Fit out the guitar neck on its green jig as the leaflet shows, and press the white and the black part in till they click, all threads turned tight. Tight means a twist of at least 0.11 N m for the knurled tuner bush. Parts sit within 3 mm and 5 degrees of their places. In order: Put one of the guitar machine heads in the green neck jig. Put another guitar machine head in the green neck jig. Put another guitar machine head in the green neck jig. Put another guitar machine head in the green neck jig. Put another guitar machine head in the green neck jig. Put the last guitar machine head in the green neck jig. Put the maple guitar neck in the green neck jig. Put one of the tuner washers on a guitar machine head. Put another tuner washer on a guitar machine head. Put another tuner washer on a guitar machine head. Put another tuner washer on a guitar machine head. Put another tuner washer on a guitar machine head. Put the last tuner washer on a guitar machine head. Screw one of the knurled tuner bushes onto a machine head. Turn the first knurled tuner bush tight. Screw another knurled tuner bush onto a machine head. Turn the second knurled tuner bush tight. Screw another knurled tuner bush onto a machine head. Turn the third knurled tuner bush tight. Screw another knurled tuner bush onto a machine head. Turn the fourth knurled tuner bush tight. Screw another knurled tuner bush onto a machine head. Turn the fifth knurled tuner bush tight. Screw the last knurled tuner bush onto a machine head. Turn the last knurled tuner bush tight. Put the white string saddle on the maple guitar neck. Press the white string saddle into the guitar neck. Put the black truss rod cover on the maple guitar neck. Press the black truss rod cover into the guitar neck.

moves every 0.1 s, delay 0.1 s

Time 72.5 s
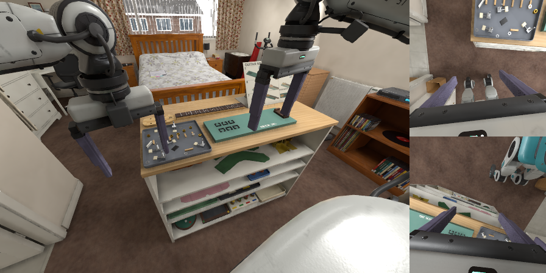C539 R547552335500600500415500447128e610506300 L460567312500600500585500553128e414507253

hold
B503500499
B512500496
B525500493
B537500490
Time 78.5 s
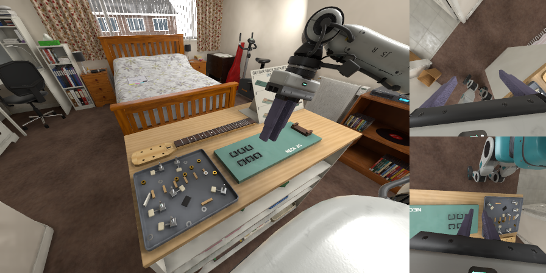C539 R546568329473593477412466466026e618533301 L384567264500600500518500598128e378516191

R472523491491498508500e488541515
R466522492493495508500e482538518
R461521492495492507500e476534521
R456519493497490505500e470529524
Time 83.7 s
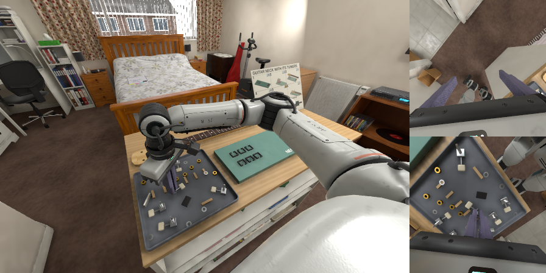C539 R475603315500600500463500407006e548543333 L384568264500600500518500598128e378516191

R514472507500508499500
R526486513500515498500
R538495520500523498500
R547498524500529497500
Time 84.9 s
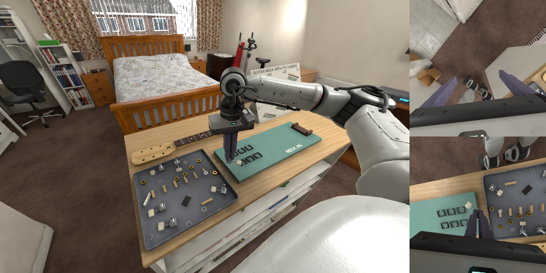C539 R530594342508600497400508496006e595538322 L384567264500600500518500598128e378516191

R550500526502531496500
R550500525503530496500
R546501523503527496500
R539504520503523497500
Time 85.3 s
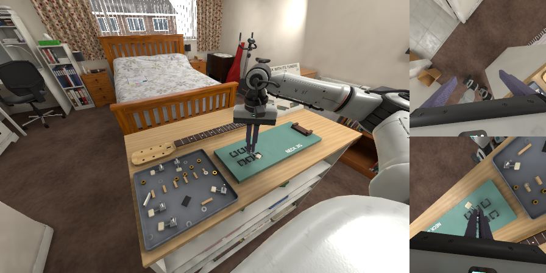C539 R551594352512599496409512540006e606538315 L384567264500600500518500598128e378516191

R525511513502515498500
R512516506501507498500
R504512502501503499500
R500506500
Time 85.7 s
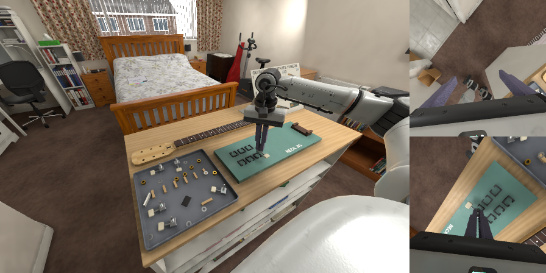C539 R559600356513599496417514554006e608539312 L384567264500600500518500598128e378516191

R500501500
hold
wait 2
R499503500500501500500
R499506501500502500500
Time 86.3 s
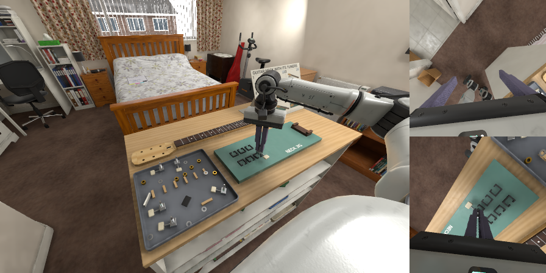C539 R559600356513599496417513554006e608539312 L384567264500600500518500598128e378516191

R499507501500502500500
R500506500
R500504500
R500502500
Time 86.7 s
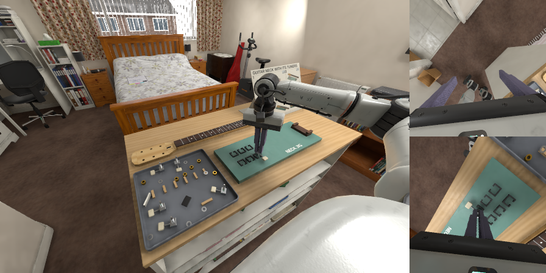C539 R558603356513599496418513556006e608539312 L384567264500600500518500598128e378516191

R499501500
R498501500
R497501501500500501500
R498501501501500502500
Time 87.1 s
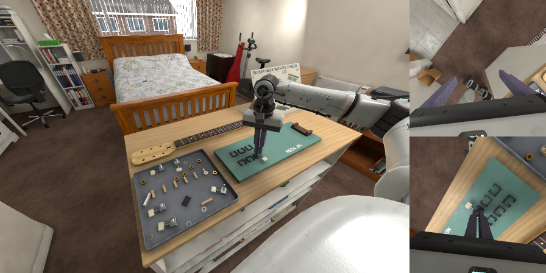C539 R558603356513599496418513556006e608539313 L384567264500600500518500598128e378516191

R499501501501500504500
R500502501502500506500
R500502500502500506500
R501502500502500506500
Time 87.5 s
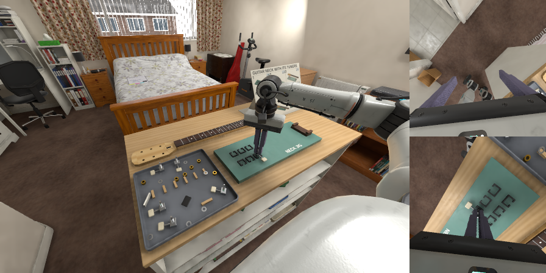C539 R558604356507600497418507556006e611539309 L384567264500600500518500598128e378516191

R501502500502500505500
R501502500502500504500
hold
hold
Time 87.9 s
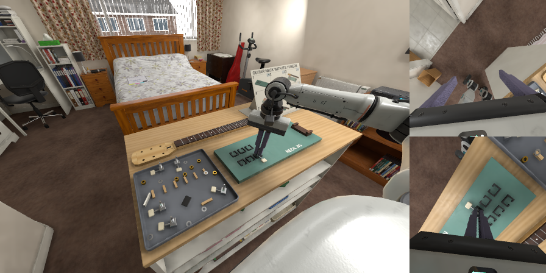C539 R558605356500600500417500556006e614538306 L384567264500600500518500598128e378516191

hold
R500501500500500500520
hold
hold
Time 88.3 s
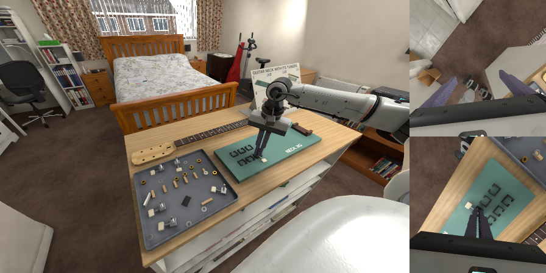C539 R558605356500600500417500556006e614538306 L384567264500600500518500598128e378516191

hold
hold
hold
R500496500
R500488500
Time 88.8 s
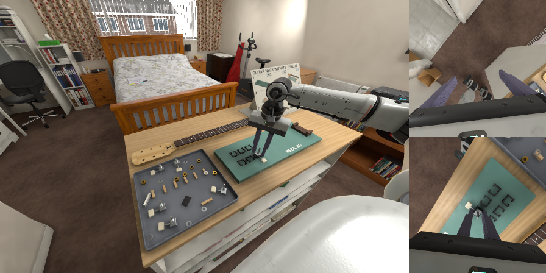C539 R558605356500600500417500556026e614538306 L384567264500600500518500598128e378516191

R499480499
R497475497499501500500
R488478491499503500500
R476489481500507500500
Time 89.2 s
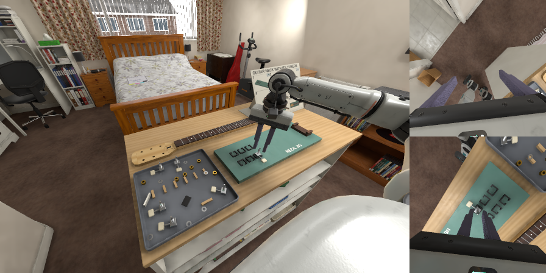C539 R557596355500600500418500557026e613538307 L384567264500600500518500598128e378516191

R465497472500509500500
R459500467500510500500e487498514
R457500465500511500500e483498518
R457500465500512500500e478498520 Le500501500
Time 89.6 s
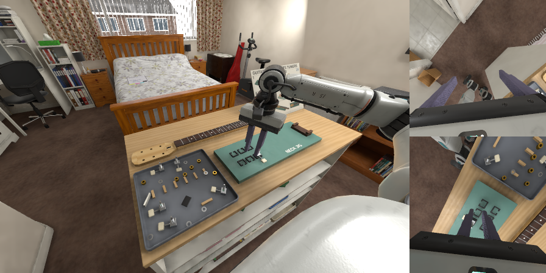C539 R542595343500600500427500568026e608538313 L384568264500600500518500598128e378516191

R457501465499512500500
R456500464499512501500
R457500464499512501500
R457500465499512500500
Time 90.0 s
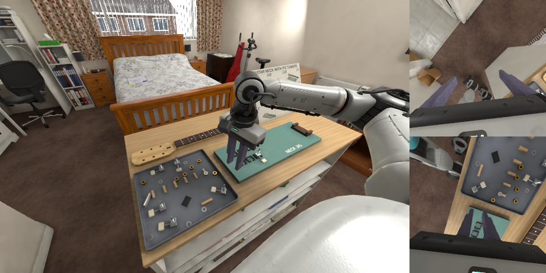C539 R522595327500600500440500580026e594538323 L384568264500600500518500598128e378516191

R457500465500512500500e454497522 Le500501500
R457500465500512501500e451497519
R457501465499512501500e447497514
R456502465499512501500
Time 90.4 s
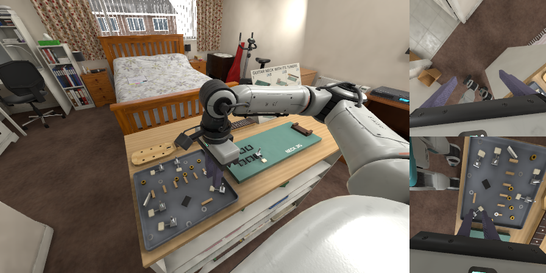C539 R503595312501600500455500589026e572537332 L384568264500600500518500598128e378516191

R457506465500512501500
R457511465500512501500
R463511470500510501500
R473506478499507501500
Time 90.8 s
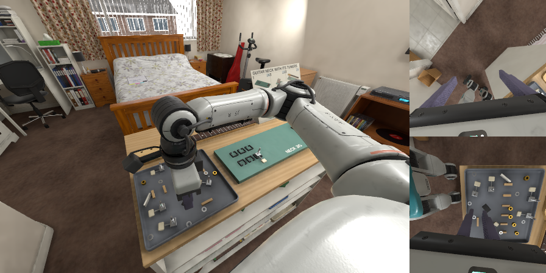C539 R485598297501600500471500596026e547538334 L384568264500600499518500598128e378516191

R484502487499504501500
R494500495
hold
hold
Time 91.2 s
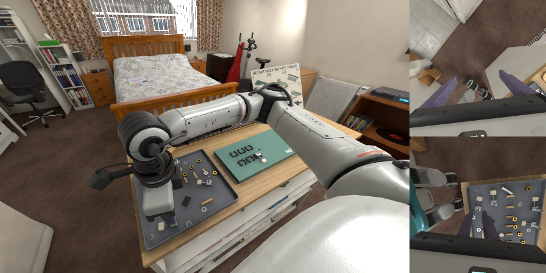C539 R479599292500600500476500597026e542538333 L384568264500600500518500598128e378516191

hold
R500504500501501500500
R500509500
R500517499500501500500
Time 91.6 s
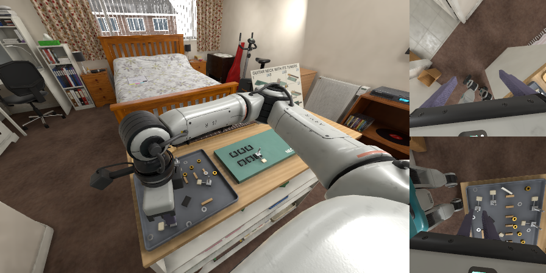C539 R479600293500600500477500597026e542539333 L384568264500600500518500598128e378516191

R500523500
R500520500
R500513500500500500474
R499507500
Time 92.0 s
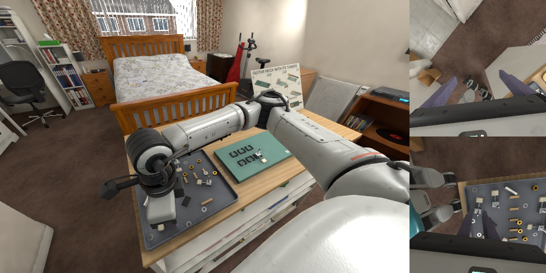C539 R479608293500600500478500598026e542543333 L384568264500600500518500598128e378516191

R500503500
hold
hold
R500500500
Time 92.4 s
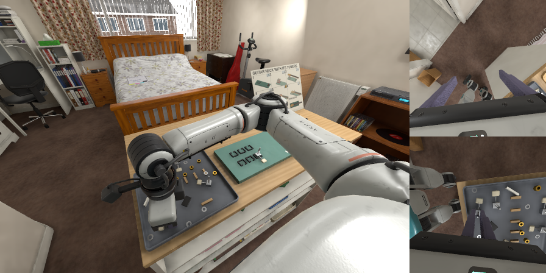C539 R479609293500600500478500598006e542544333 L384568264500600500518500598128e378516191

hold
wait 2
R500493500
R500483500
R500471500
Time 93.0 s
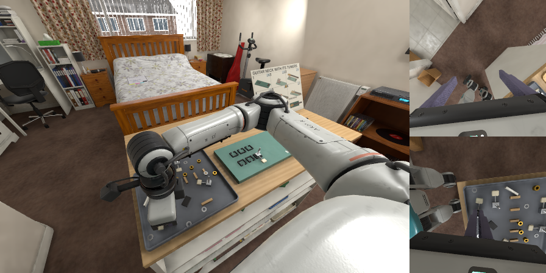C539 R479606293500600500478500598006e542542333 L384568264500600500518500598128e378516191

R502464503500501500500
R511472511501506500500
R521486521501511499500e527489503
R530495531501515499500
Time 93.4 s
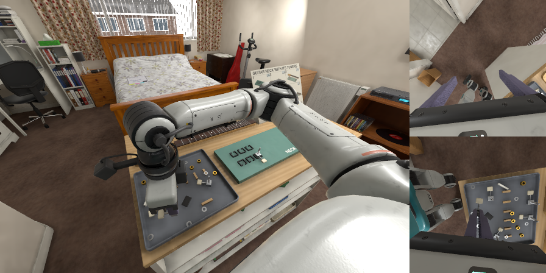C539 R483595297500600501486499599006e548535334 L384568264500600500518500598128e378516191

R536499538502518499500
R539500540502520500500
R539500540503521500500
R539500541503520499500
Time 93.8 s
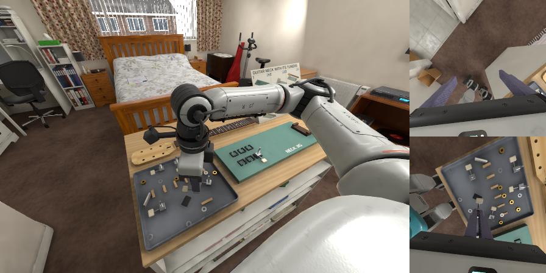C539 R500594314500600504516496599006e571536332 L384567264500600500518500598128e378516191

R539500541503520499500
R539500541503520500500
R539500541503520501500
R539500540503520501500e535497481
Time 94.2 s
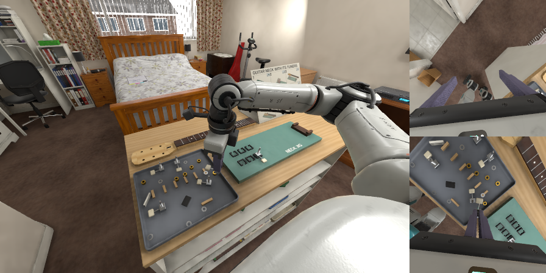C539 R517594332502600507545493589006e591537325 L384567264500600500518500598128e378516191

R538500541503520500500
R538499541503520500500
R539500540503520501500
R539499541503520501500
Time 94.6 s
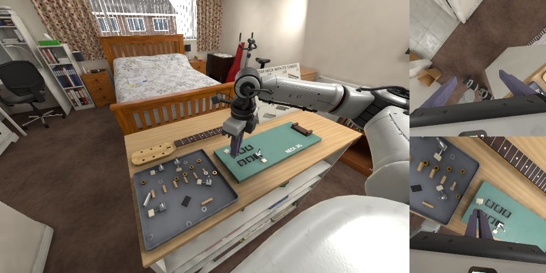C539 R534594350503599510570491571006e603537317 L384567264500600500518500598128e378516191

R539499540503520501500
R535501537503518501500
R530504531503516501500
R519511521503510501500
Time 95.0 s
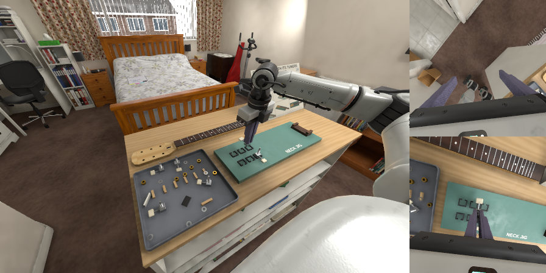C539 R550595365504599512587491549006e607537313 L384567264500600500518500598128e378516191

R509517509502504500500
R502513503
hold
R499501499500500500500
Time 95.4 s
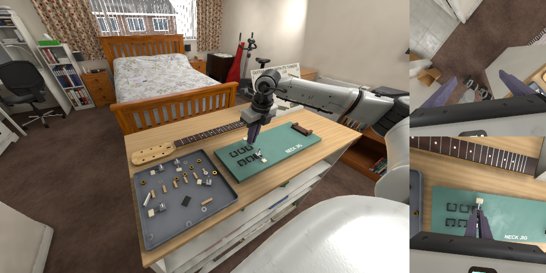C539 R552600368505599514588490545006e608538312 L384567264500600500518500598128e378516191

hold
hold
hold
R500503500
R500506500
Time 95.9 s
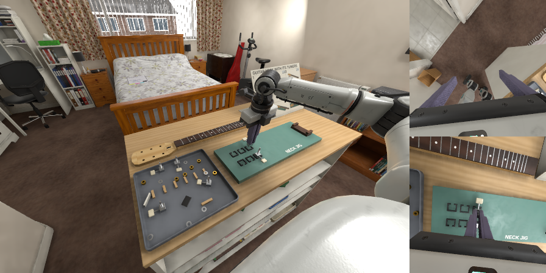C539 R552600368504599514589490545006e608538312 L384567264500600500518500598128e378516191

R500507500
R500505500
R500504500
R500503500
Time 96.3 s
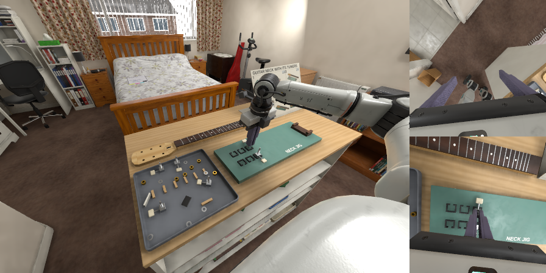C539 R552603368504599514589490545006e608539312 L384567264500600500518500598128e378516191

R500502499
R499501498499499500500
R499501498
R500500498498500501500
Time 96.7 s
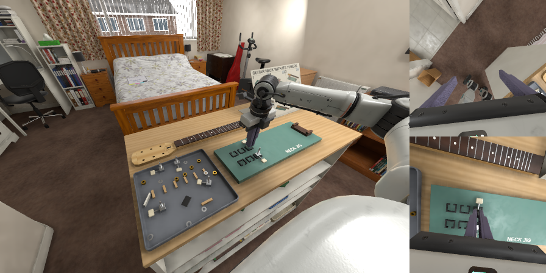C539 R552604367504599513588490546006e608539312 L384567264500600500518500598128e378516191

R500501499496500502500
R500502499494500502500
R500503500493500501500
R500503500494500501500
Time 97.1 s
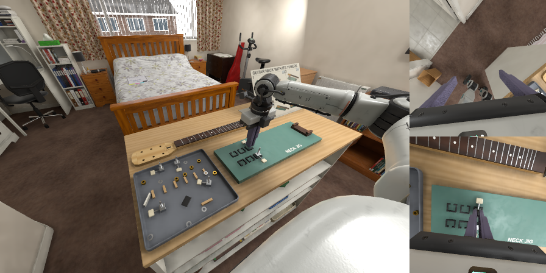C539 R552604368502600506589496546006e607539314 L384567264500600500518500598128e378516191

R500503500495500502500
R500502500496500502500
hold
R500500500
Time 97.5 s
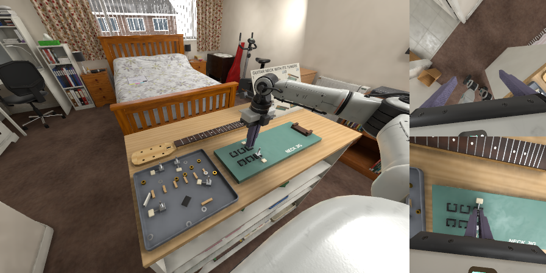C539 R552605368499600500589500546006e606539315 L384567264500600500518500598128e378516191

hold
hold
R500500500500500500520
hold
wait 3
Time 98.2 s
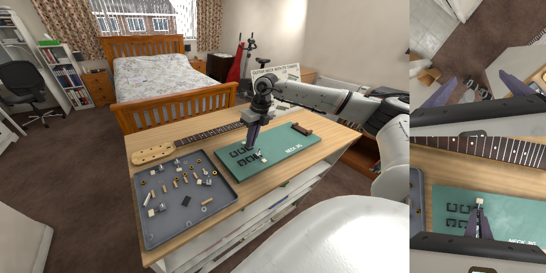C539 R552605368500600500589500546026e606539315 L384567264500600500518500598128e378516191

hold
R500496500
R500489500
R499481499500499500500
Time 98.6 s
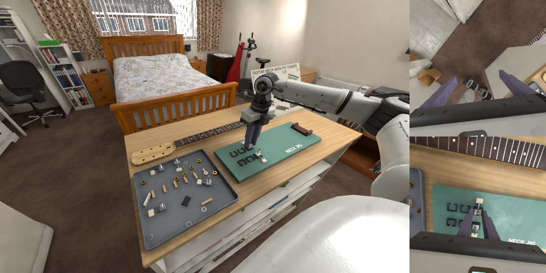C539 R552603368500600500589500546026e606539315 L384567264500600500518500598128e378516191

R497474497500498500500
R489477490500494500500
R477489479500488499500e496495504
R467497470500484499500e493496505 Le500499499
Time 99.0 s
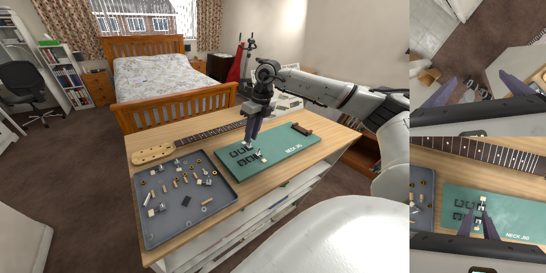C539 R547595363500600500584500555026e605538316 L384568264500600500518500598128e378516191

R462500465499481500500e490499508
R460501462499479500500e486500510
R459500461499479500500
R459501462499479501500
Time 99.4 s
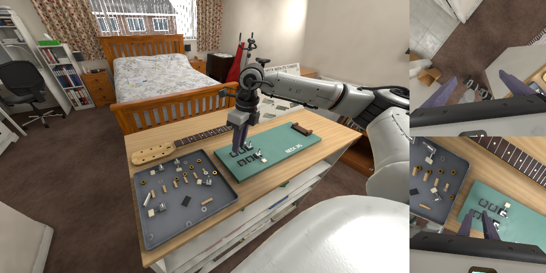C539 R530594347501600500563499577026e599536320 L384567264500600500518500598128e378516191

R459503462499479501500
R460507462500479500500
R461511463500479500500
R467511469499483501500e472502513
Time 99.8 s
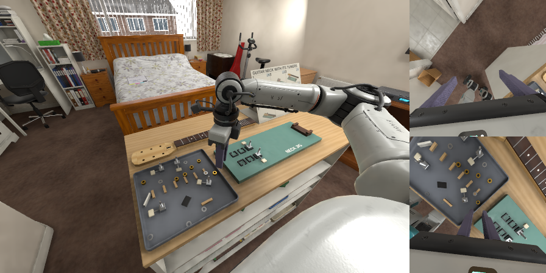C539 R512597331501600501535499594026e586538327 L384567264500600500518500598128e378516191

R478505479499489501500e480499508
R488501489500494501500
hold
hold
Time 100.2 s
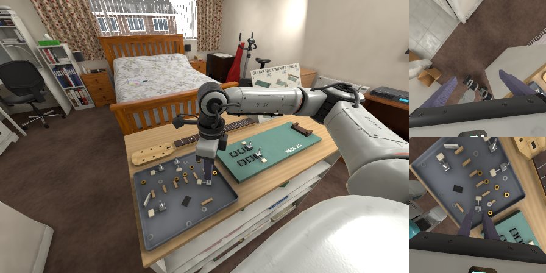C539 R505599325500600501525499597026e580538330 L384567264500600500518500598128e378516191

R500500500499500500500
hold
hold
R501502501500497500500
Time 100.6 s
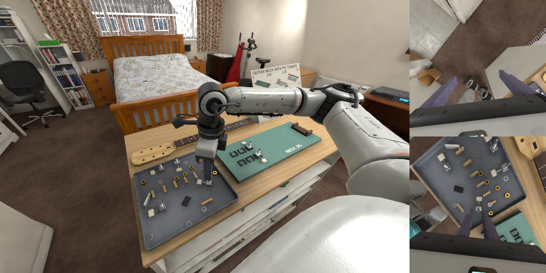C539 R505599325500600500524500597026e580538330 L384567264500600500518500598128e378516191

R501506502500495500500
R500515502500495500500
R500522501500496500500
R500521500
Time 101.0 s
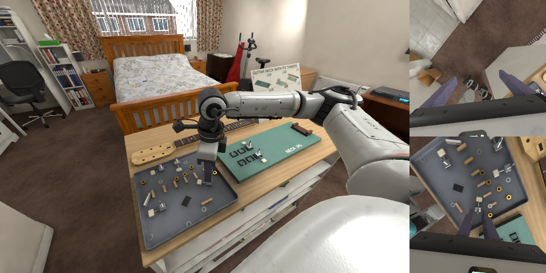C539 R506604325500600500517500598026e580540329 L384567264500600500518500598128e378516191

R500516500500500500474
R500509500
R500504500
hold
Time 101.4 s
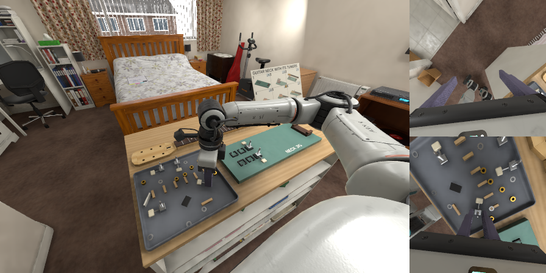C539 R505609325500600500517500598025e580542329 L384567264500600500518500598128e378516191

hold
R500500500
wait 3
R500493500
R500484500
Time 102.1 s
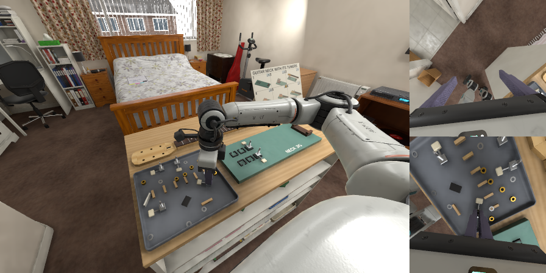C539 R506609325500600500517500598006e581542329 L384567264500600500518500598128e378516191

R501471501
R503464503501502500500
R511472511501508499500
R520486520502514499500
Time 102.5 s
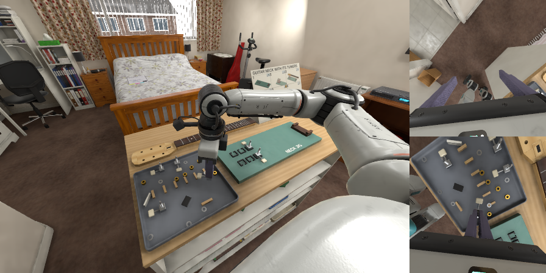C539 R507596326500600501520499598006e582537329 L384567264500600500518500598128e378516191

R530495531503521500500
R537499538504526500500e531498485
R539500541505528500500e530497484
R539500541505528500500
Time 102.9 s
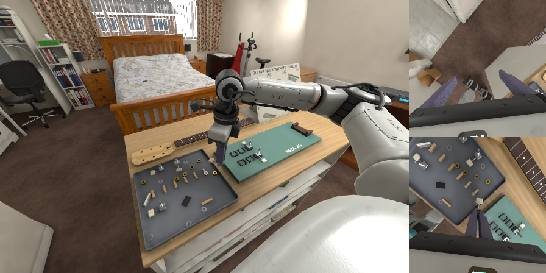C539 R520594340501600505551495586006e594536323 L384567264500600500518500598128e378516191

R540500541505529500500
R539500540505528500500
R533503534505523501500
R525508526504517501500
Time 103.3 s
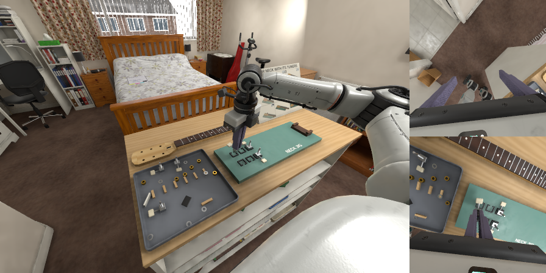C539 R537594358503599511582491557006e603537317 L384567264500600500518500598128e378516191

R514513515503510500500
R505515505501504500500
R500510501
hold
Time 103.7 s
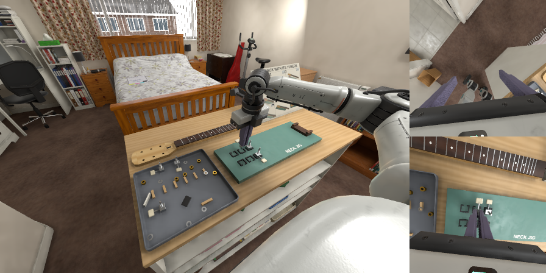C539 R543600363504599513589490545006e604538316 L384567264500600500518500598128e378516191

hold
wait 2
R500502499
R500505499
R500507499
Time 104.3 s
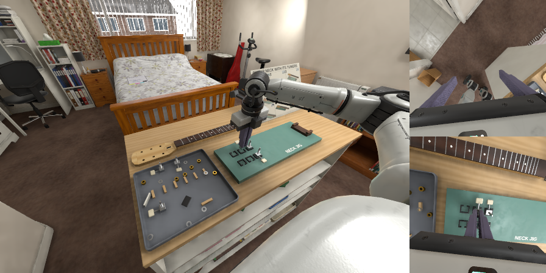C539 R543601363504599513589490545006e605538316 L384567264500600500518500598128e378516191

R500506500
R500504500
R500503500
R500502499
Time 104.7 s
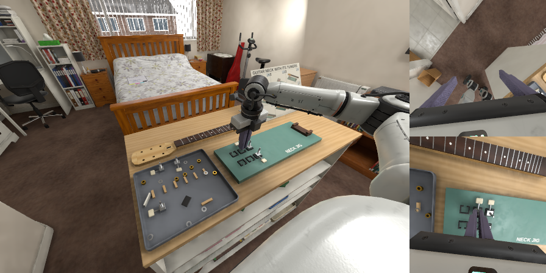C539 R543603363504599513589490545006e605539316 L384567264500600500518500598128e378516191

R500501498
R500501498
R499500498498500500500
R499501499496500501500
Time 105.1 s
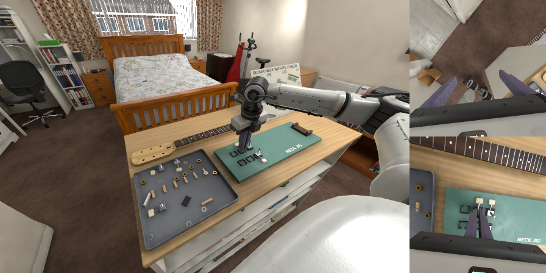C539 R543603362504599513589490545006e605539316 L384567264500600500518500598128e378516191

R500502499494500502500
R500503500493500502500
R500503500494499502500
R500503500495499502500
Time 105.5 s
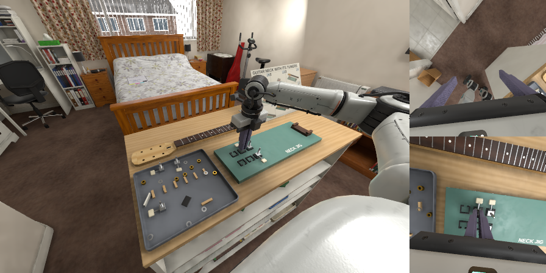C539 R543604363502600505589496546006e603539317 L384567264500600500518500598128e378516191

R500502500496500501500
R500501500
R500501500499500500500
hold
